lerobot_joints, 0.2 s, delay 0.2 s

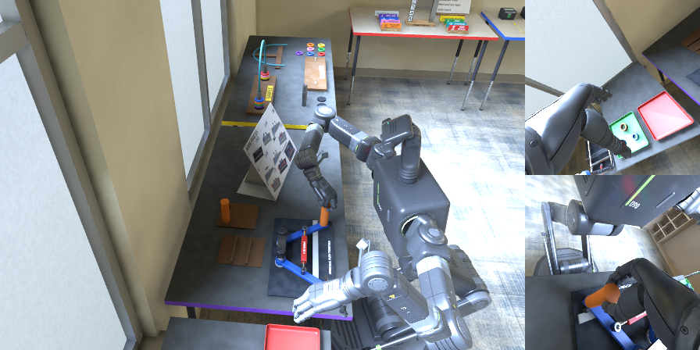R joints 107 62 -95 130 129 -73 -67, 275 -158 139, -3 -1 -100, -64 77 1, 26, tips 14 23 124, 24 65 126, 6 64 125, -10 43 56, -22 42 51. L joints 111 76 -55 90 91 -99 3, 451 460 372, 0 0 -100, -98 21 0, 96, tips 15 12 123, 21 -106 124, 4 -106 125, -13 -107 122, -28 -104 102. Torso joints 185. Base. Camera 664 1043 1313, -8 -77 -63, -99 10 0
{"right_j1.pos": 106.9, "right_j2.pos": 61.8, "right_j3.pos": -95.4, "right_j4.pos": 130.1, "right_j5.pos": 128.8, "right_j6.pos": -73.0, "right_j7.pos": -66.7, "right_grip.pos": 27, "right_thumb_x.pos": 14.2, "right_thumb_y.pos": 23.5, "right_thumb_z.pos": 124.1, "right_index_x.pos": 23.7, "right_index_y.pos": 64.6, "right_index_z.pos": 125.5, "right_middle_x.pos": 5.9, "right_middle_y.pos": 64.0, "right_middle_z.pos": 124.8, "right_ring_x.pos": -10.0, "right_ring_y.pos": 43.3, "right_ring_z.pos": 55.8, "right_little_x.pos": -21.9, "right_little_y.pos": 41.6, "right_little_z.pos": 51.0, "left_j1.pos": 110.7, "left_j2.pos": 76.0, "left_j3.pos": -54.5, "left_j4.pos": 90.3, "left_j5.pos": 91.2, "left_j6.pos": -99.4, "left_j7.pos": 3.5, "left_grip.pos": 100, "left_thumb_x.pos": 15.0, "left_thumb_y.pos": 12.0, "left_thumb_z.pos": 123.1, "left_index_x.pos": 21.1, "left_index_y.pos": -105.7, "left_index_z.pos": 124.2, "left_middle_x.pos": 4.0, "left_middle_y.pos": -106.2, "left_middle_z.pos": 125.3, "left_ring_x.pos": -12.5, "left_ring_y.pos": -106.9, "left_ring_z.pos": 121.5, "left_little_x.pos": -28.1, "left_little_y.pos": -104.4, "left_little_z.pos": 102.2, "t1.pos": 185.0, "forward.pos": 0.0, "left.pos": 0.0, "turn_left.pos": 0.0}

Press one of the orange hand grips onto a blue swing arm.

{"right_j1.pos": 106.7, "right_j2.pos": 61.6, "right_j3.pos": -95.5, "right_j4.pos": 130.1, "right_j5.pos": 128.5, "right_j6.pos": -73.0, "right_j7.pos": -66.9, "right_grip.pos": 39, "right_thumb_x.pos": 14.3, "right_thumb_y.pos": 16.5, "right_thumb_z.pos": 124.2, "right_index_x.pos": 23.8, "right_index_y.pos": 72.4, "right_index_z.pos": 125.5, "right_middle_x.pos": 6.1, "right_middle_y.pos": 71.9, "right_middle_z.pos": 124.9, "right_ring_x.pos": -10.0, "right_ring_y.pos": 42.3, "right_ring_z.pos": 56.8, "right_little_x.pos": -21.2, "right_little_y.pos": 40.7, "right_little_z.pos": 51.7, "left_j1.pos": 110.7, "left_j2.pos": 76.0, "left_j3.pos": -54.6, "left_j4.pos": 90.3, "left_j5.pos": 91.2, "left_j6.pos": -99.4, "left_j7.pos": 3.5, "left_grip.pos": 100, "left_thumb_x.pos": 15.0, "left_thumb_y.pos": 12.0, "left_thumb_z.pos": 123.1, "left_index_x.pos": 21.1, "left_index_y.pos": -105.7, "left_index_z.pos": 124.2, "left_middle_x.pos": 4.0, "left_middle_y.pos": -106.2, "left_middle_z.pos": 125.3, "left_ring_x.pos": -12.5, "left_ring_y.pos": -106.9, "left_ring_z.pos": 121.5, "left_little_x.pos": -28.1, "left_little_y.pos": -104.4, "left_little_z.pos": 102.2, "t1.pos": 185.0, "forward.pos": 0.0, "left.pos": -0.2, "turn_left.pos": 0.0}
